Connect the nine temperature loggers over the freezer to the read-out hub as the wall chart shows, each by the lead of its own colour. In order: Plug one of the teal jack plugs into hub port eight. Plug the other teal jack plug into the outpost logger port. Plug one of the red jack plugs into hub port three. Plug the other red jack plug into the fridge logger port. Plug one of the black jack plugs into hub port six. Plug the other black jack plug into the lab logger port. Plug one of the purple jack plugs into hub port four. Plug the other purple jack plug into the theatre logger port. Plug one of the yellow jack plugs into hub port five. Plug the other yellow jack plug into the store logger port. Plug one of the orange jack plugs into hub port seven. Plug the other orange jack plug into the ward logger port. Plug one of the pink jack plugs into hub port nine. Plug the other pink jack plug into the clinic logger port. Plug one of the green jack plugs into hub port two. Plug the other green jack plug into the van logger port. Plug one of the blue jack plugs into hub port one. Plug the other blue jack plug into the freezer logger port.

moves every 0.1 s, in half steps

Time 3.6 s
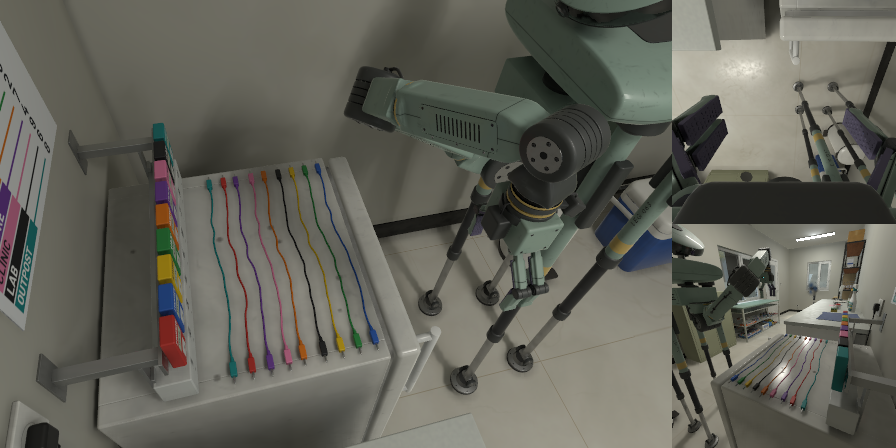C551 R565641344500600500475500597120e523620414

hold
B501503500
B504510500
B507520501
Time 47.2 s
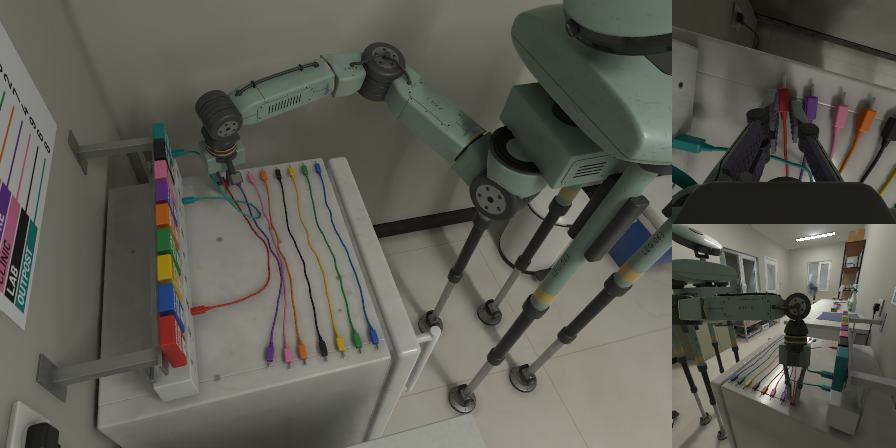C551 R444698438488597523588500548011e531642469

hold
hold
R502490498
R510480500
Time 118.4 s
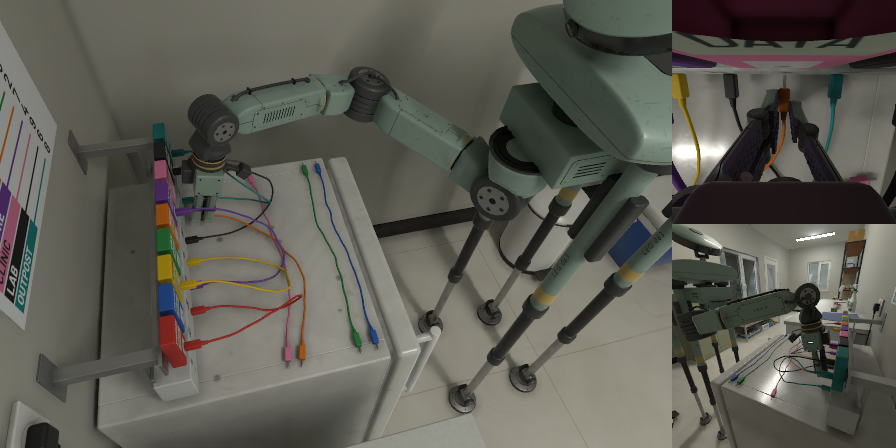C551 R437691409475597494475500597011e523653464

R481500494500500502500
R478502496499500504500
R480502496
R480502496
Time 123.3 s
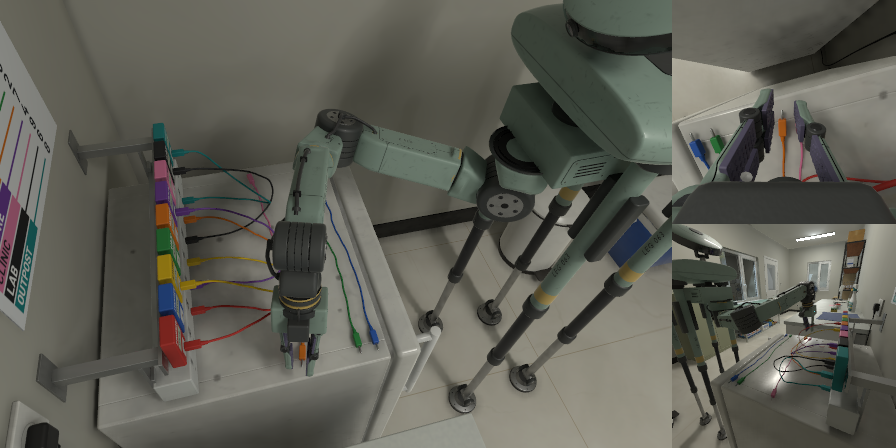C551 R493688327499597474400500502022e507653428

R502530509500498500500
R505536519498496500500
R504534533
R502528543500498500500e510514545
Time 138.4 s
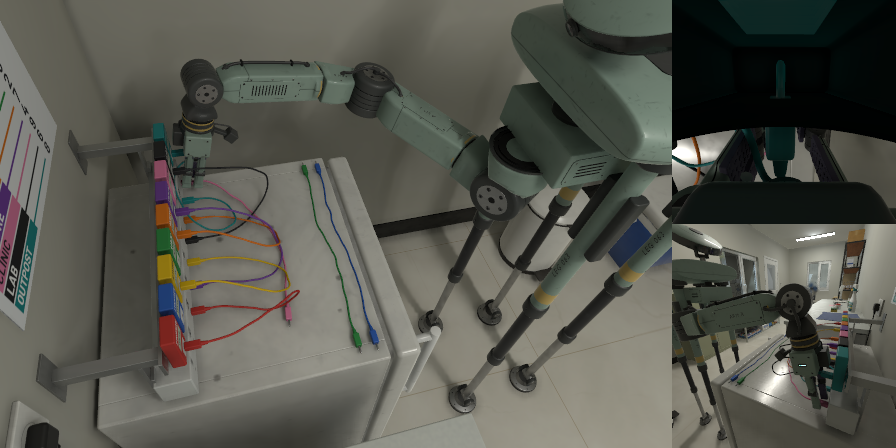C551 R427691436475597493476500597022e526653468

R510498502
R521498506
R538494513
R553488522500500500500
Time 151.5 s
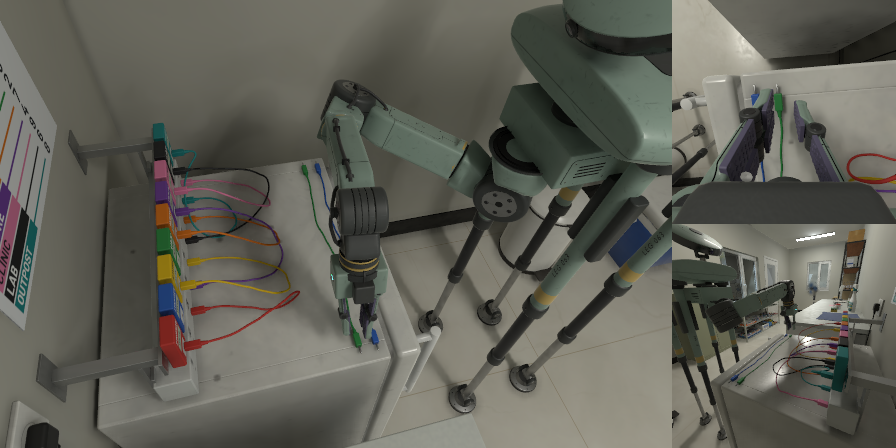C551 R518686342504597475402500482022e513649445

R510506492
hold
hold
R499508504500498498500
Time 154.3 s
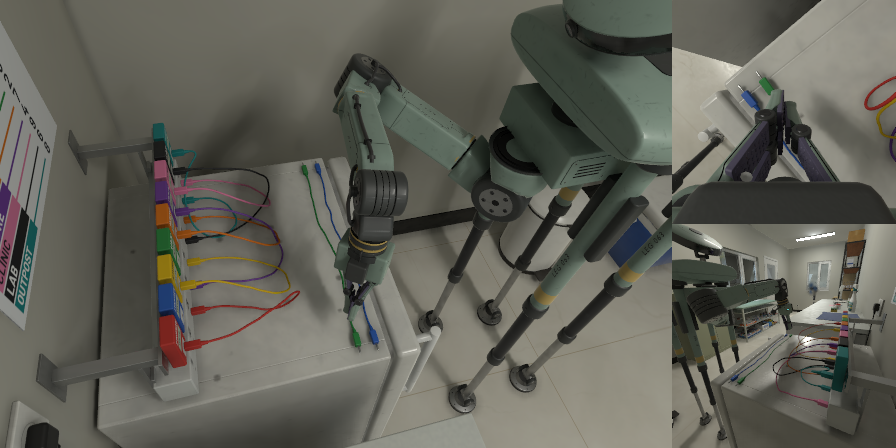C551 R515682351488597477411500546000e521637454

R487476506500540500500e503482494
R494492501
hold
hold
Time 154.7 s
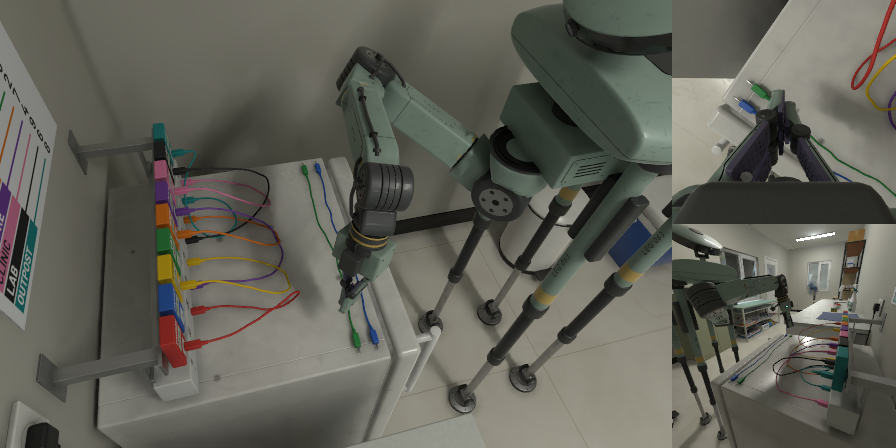C551 R513679351484597479420500561000e522635453

R503502496500492500522
R504506491500482500500
R507510483500466500500
R512516478500452500500
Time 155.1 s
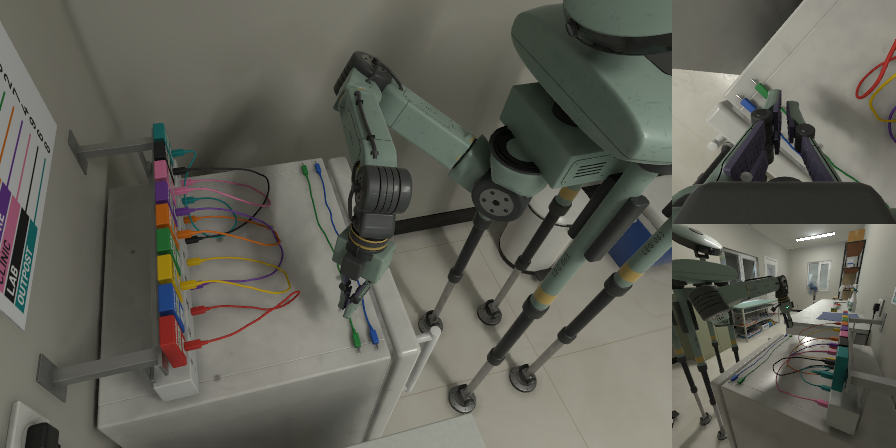C551 R514680349487597477413500549009e520638452

R515520472500438500500e475542479
R516522468500432500500e474542475
R516520468500434500500e474540467
R513516472500444500500e477534469
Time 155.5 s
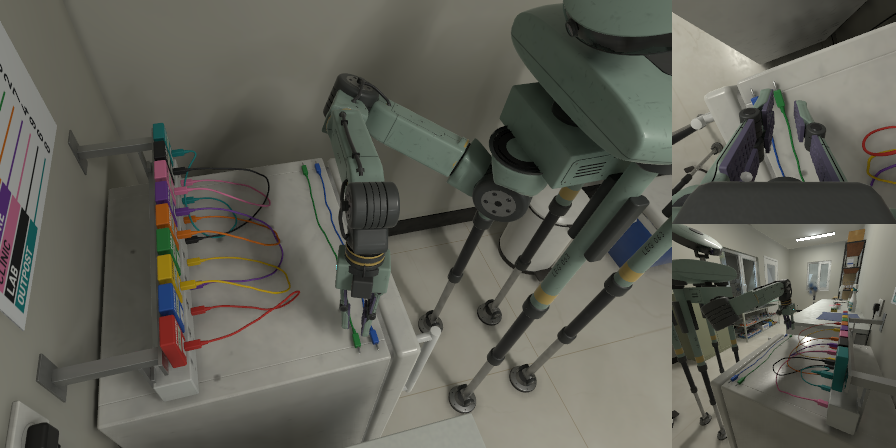C551 R517685343499597474400500504022e514647446

R510512481500460500500e486524479
R506508489500476500500
R505504495500488500500
hold
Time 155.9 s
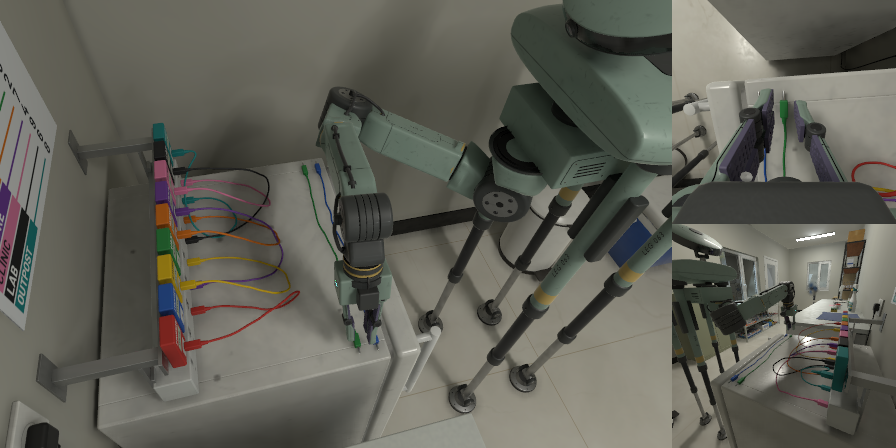C551 R519686340505597475402500482022e512651443

R500500500
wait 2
R499508504500498500500
R499516508
R497528514500498500500
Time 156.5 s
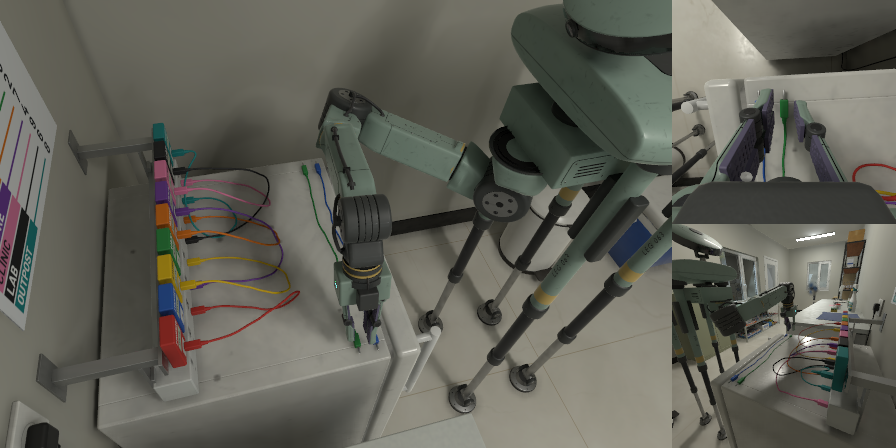C551 R519688341505597475402500481022e512652444

R497536518500496500500
R497538518500496500500
R497536518500496500500
R498524512
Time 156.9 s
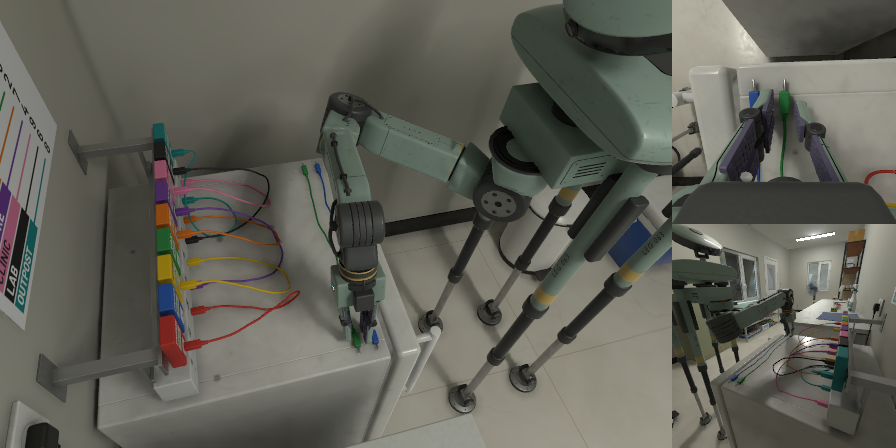C551 R518696345506597475402500479022e513658448

R499512506500500500478e504500511
R500506502e503494507
Re501496504
R498500500
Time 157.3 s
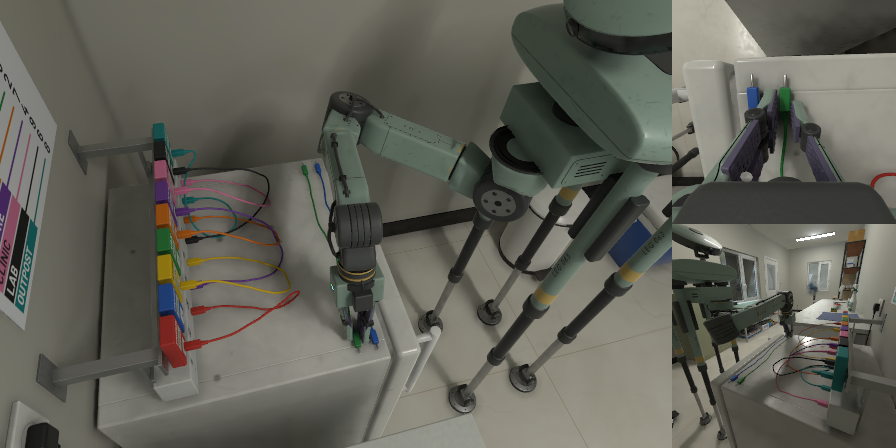C551 R518698345506597475402500479012e514658449

hold
hold
hold
hold
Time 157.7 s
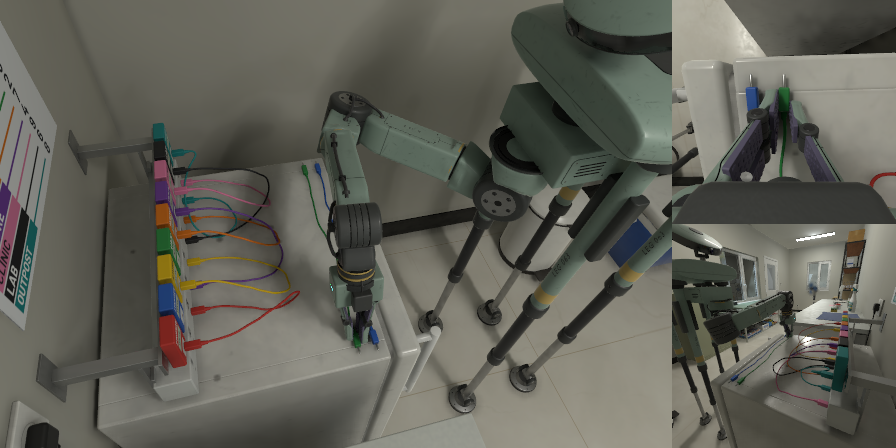C551 R518698345506597475402500479011e514658449

R500492500500502500500
R500482502500504500500
R499470504500516500500
R497464507500530500500
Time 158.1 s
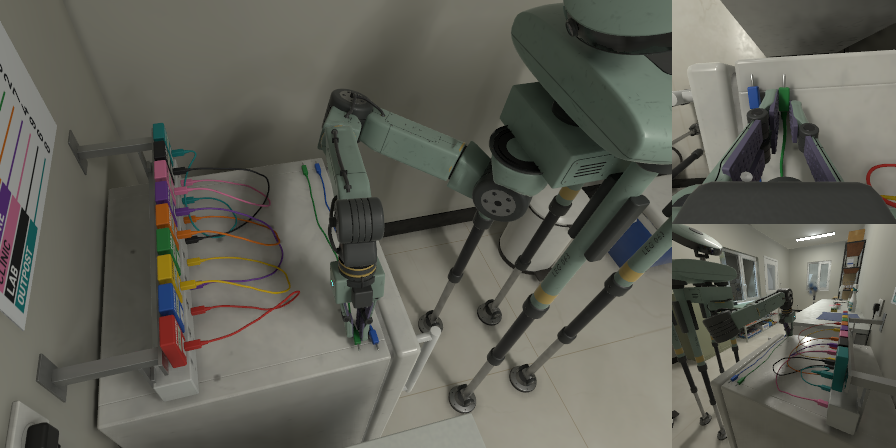C551 R518694346504597474401500484011e514656449

R494462511500544500500
R493462515500556500500
R491464515500564500500e521444516
R489466514500568500500e522440510
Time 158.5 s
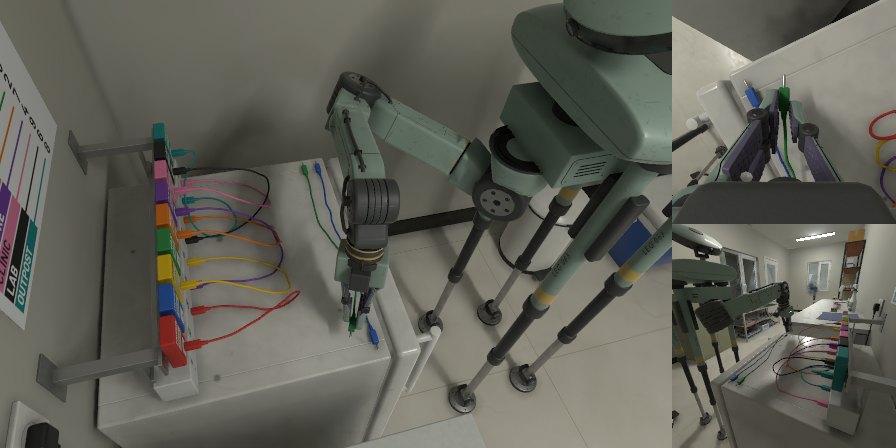C551 R516686349494597475403500523011e517646452

R483462513500572500500e524436504
R477460512500570500500e519442495
R460452509500570500500e505464483
R440444503500570500500e495474471
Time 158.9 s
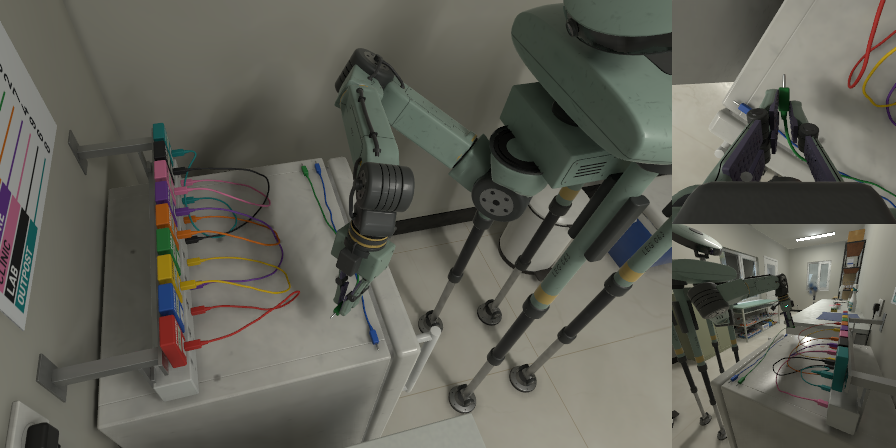C551 R511677351482597481428500570011e521635451

R421438497500568500500e486484457
R406436493500562500500e487476449
R396448489500550500500e491470448
R387460483502536502500e490474443
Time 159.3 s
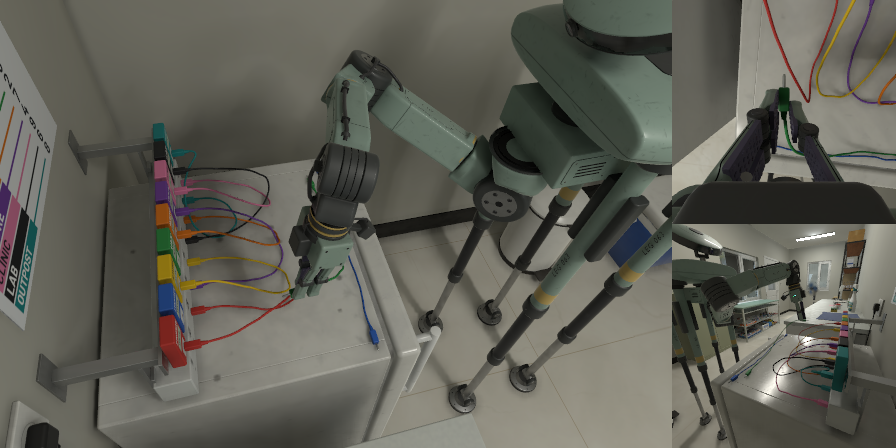C551 R491664350477597491466501594011e518630441

R384484476502520502500e484492442
R387510473500508502500e480510445
R401542475499502504500e477526459
R422568481499500504500e477538473
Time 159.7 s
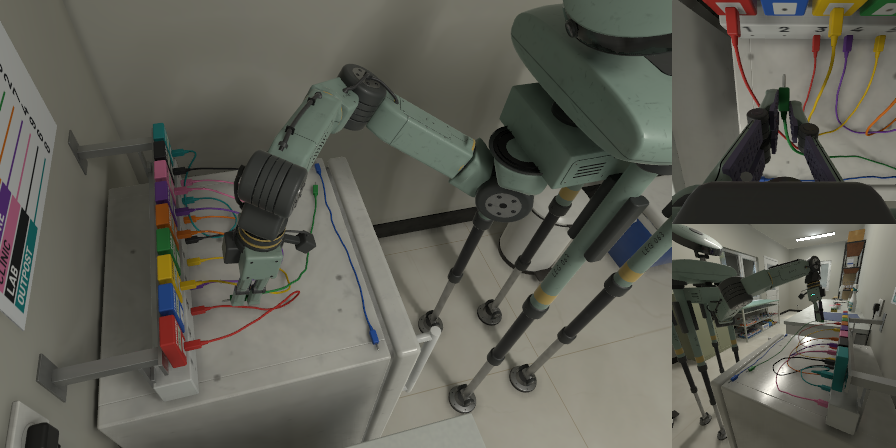C551 R468665345476597494476500597011e514631429

R446590486e478546488
R461602489e480552498
R475592493e485546503
R483574495e489536502
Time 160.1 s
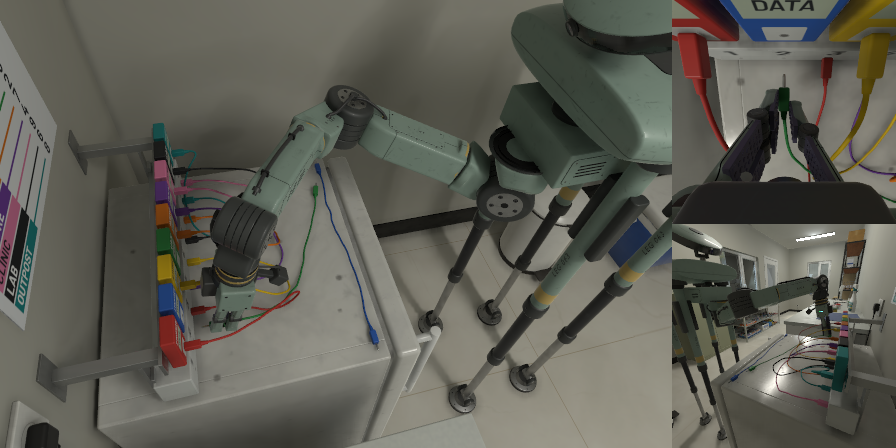C551 R459684342475597494476500597011e510641428

R488548498
R492526499
R496512499
hold
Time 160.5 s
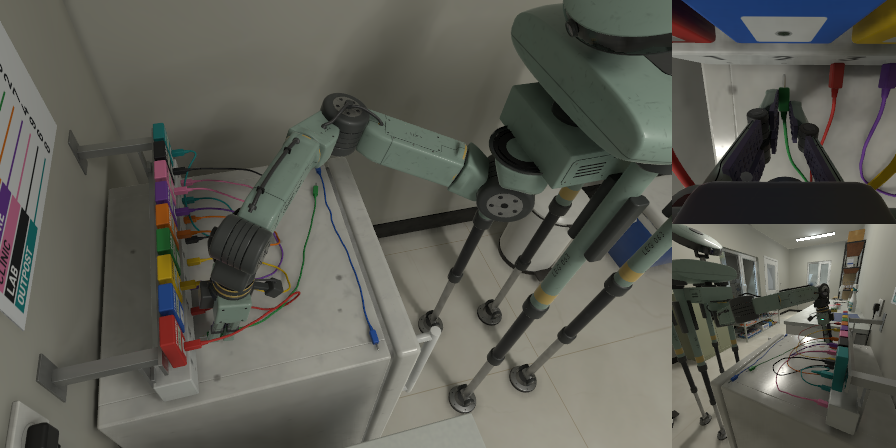C551 R457691342475597494475500597011e509645428

hold
R493500497
R483500495
R479502494
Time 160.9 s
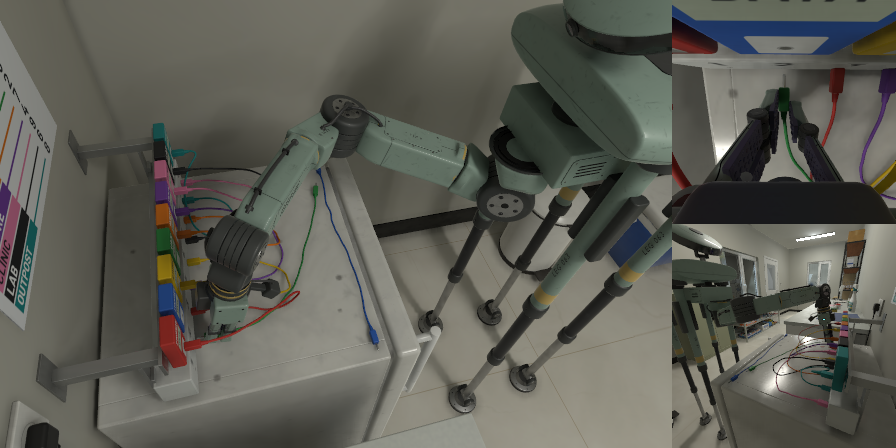C551 R455691341475597494475500597011e509645426

R480500496500500502500
R480500496
R478500496499500504500
R480502496
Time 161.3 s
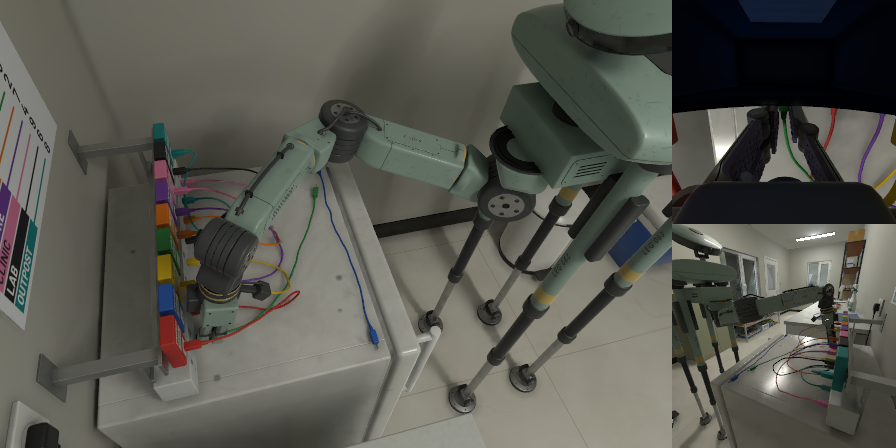C551 R452692341475597494475500597011e508646424

R482502497
R484502499
R490502500
R496500499
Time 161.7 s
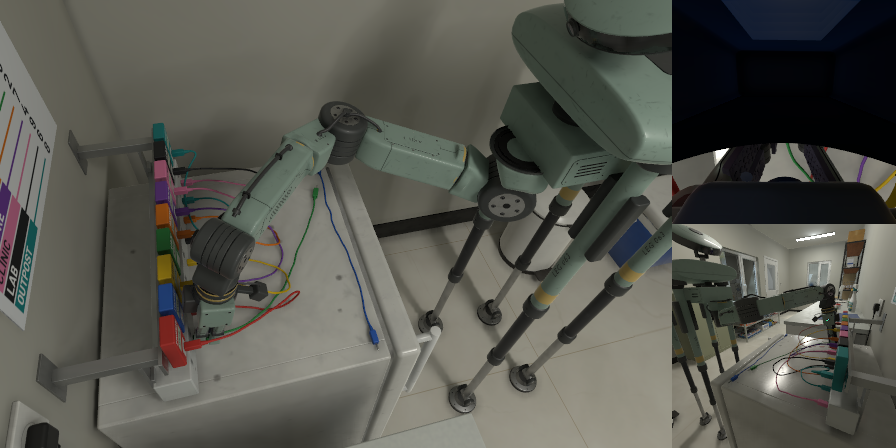C551 R451692340475597494475500597011e508646423

R502500500500502502500
R502498500
hold
hold
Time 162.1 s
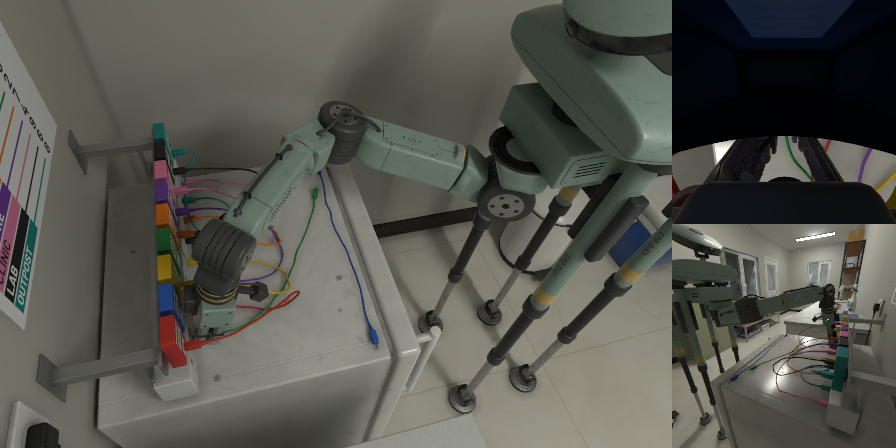C551 R451692340475597494475500597011e508646423

R502498500500500500511
hold
hold
hold
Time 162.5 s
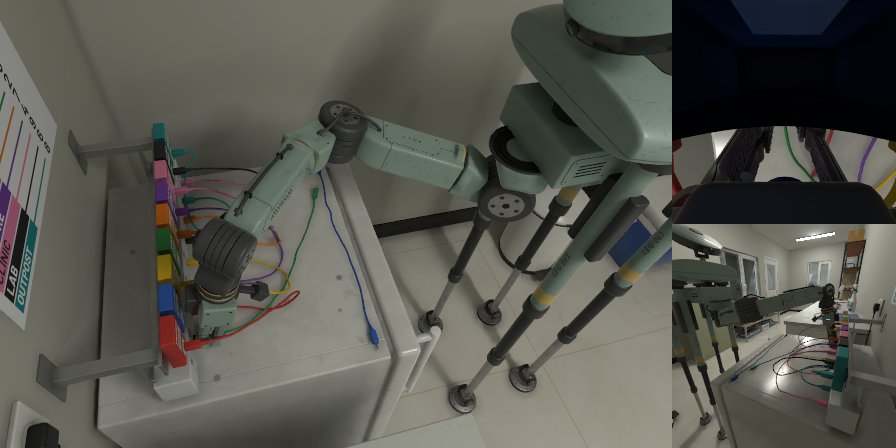C551 R451691340475597494475500597022e508646424

R502496502
R507486503
R518468503e507474505
R528444505
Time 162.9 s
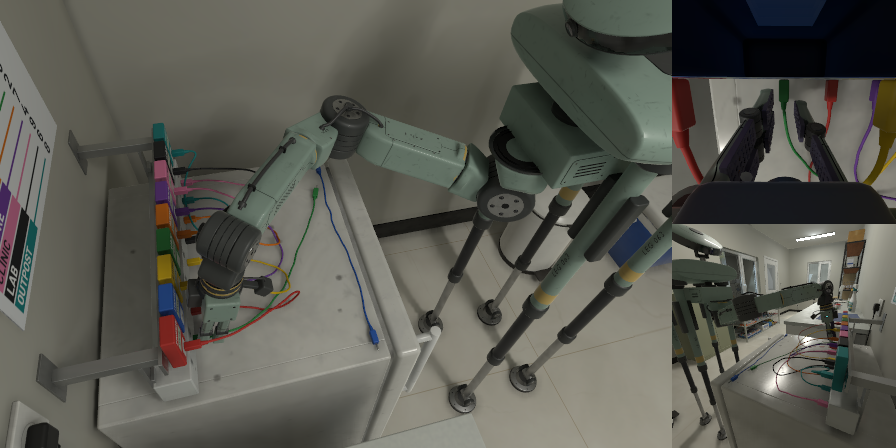C551 R454686341474596494475500597022e509643424

R535420511
R538402513500502498500
R540400524500508498500e524446515
R543412541500520500500e528444526
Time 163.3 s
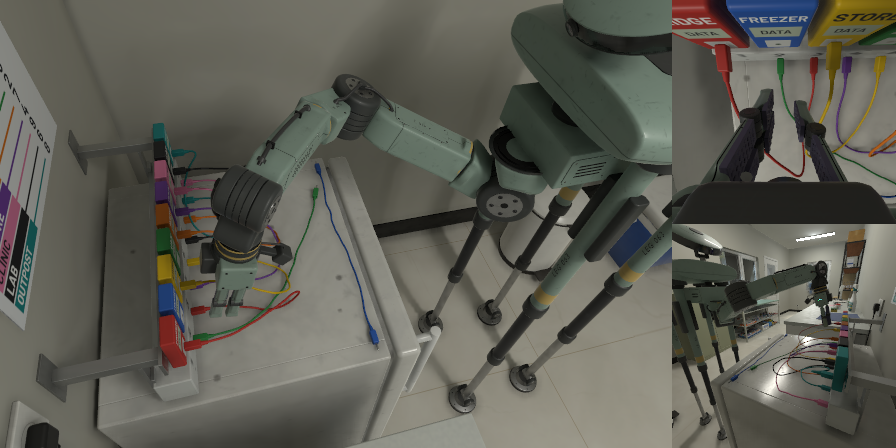C551 R462666345474596495480500598022e513634427

R543438565500534500500e530456544
R545462588500550498500e535466562
R545486606500562498500e539472574
R546500614500566498500e544478579
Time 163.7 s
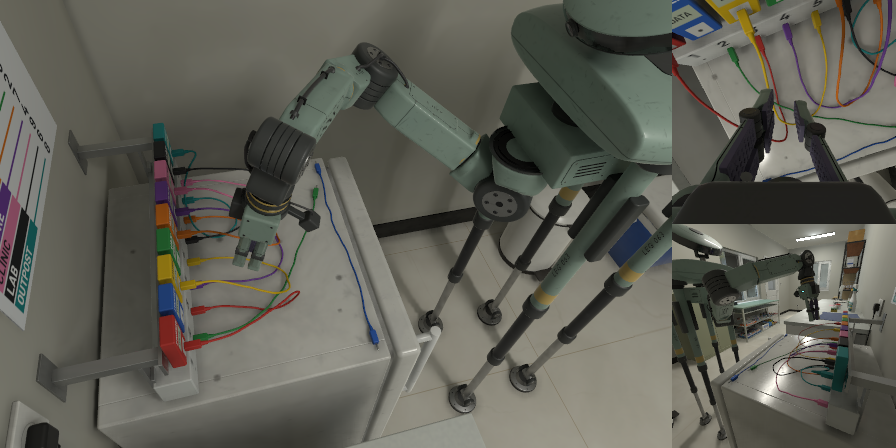C551 R472659365474596504518501598022e520626440

R545514618500570498500e548484580
R545526616500572498500e551490577
R545538616500574498500e553494577
R544546614500570498500e554500571
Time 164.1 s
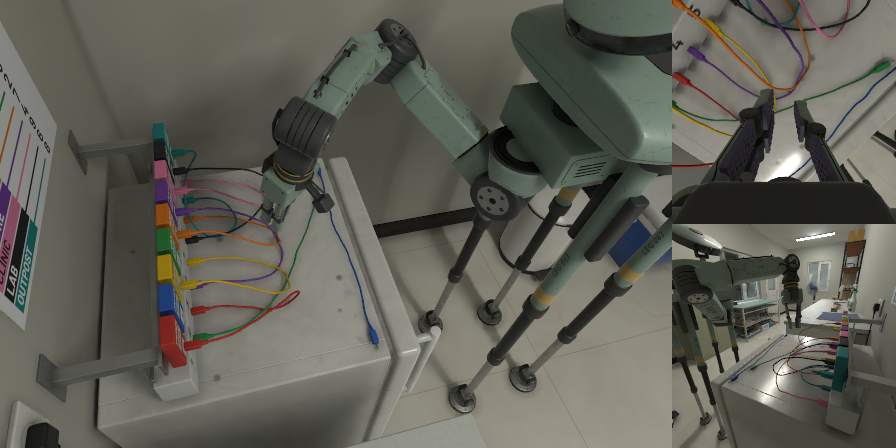C551 R482665389479596516565501576022e532623458

R542552614501570496500e556504570
R541556616500574498500e559506566
R542554614500574498500e564506563
R542554614500572498500e564514561
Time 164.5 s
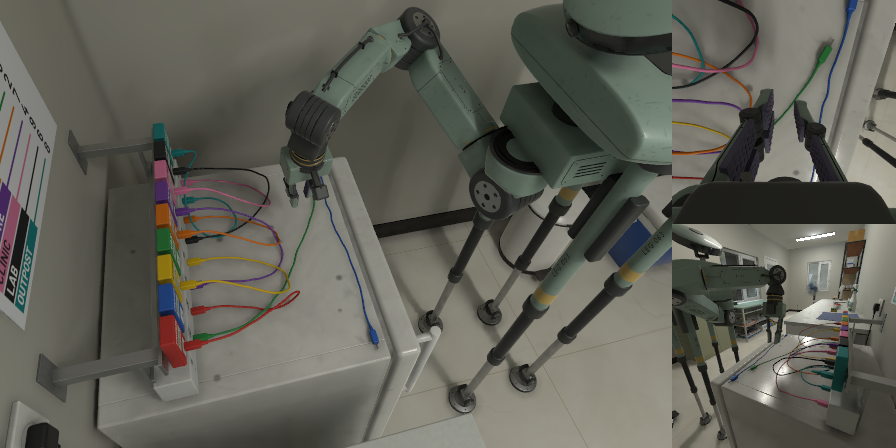C551 R491677414491597524595501533022e545624472

R539550605500566498500e549542562
R535544594500558498500e543546555
R527534574500546498500
R517524550502532498500
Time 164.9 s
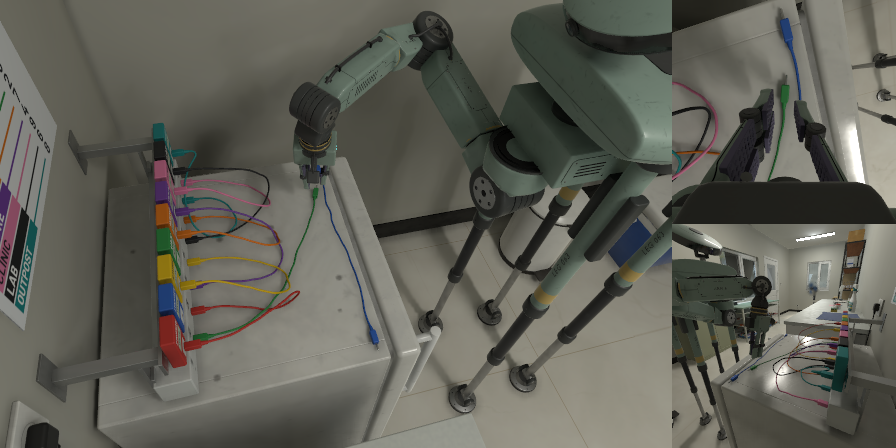C551 R498685432501597525600500494022e556632484

R510512524502516500500
R504506511500506500500
hold
hold
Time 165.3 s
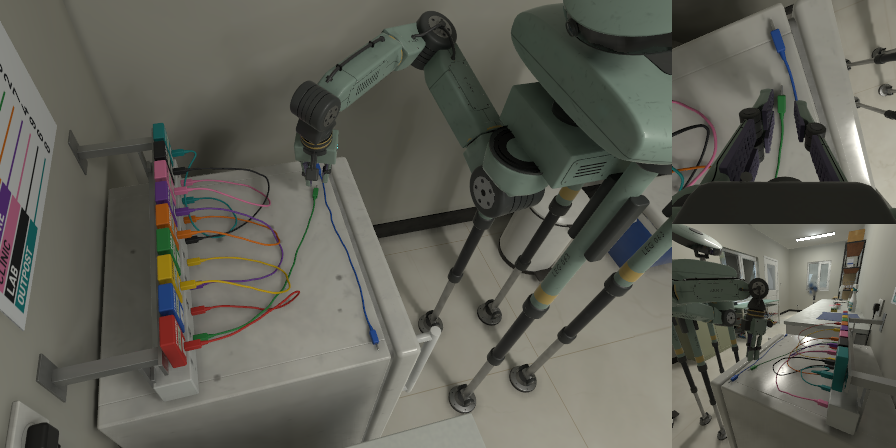C551 R499686434503597525599500489022e558632485

hold
R498508498
R499518496
R497530493
R496536491
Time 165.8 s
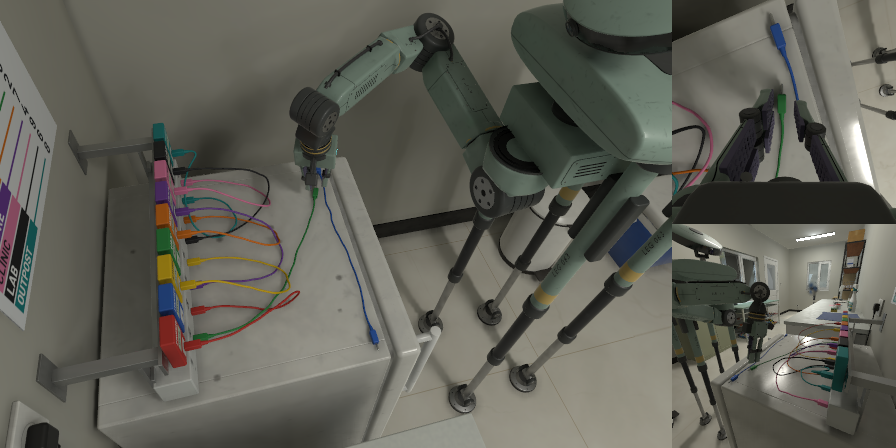C551 R498690433503597525599500489022e556634486

R496536489
R496532489
R498524491
R499514494500500500478
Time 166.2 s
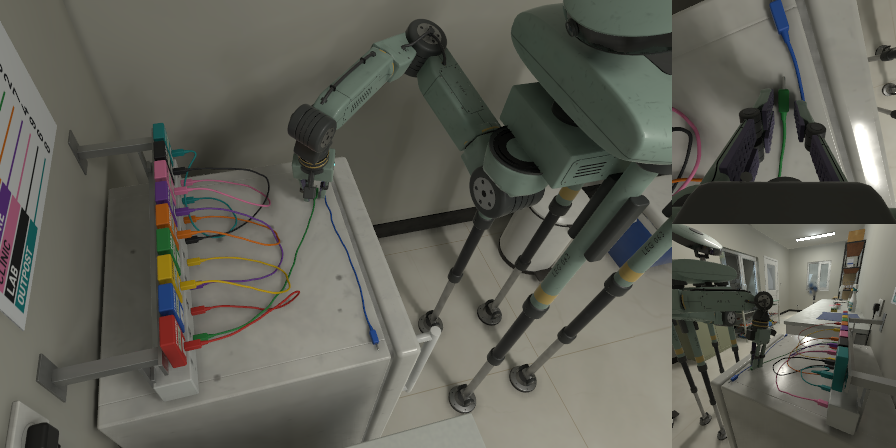C551 R497697431503597525599500489022e554637485

hold
hold
hold
hold
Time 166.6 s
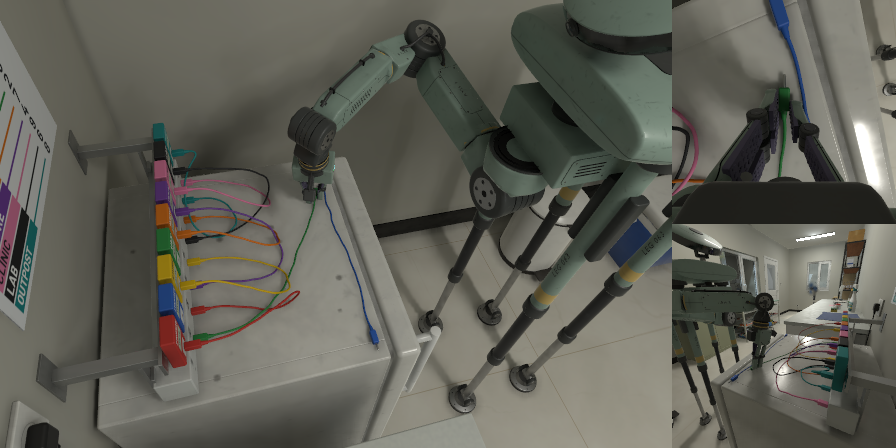C551 R497698431503597526599500489011e553637485

hold
hold
hold
R498492498500498500500
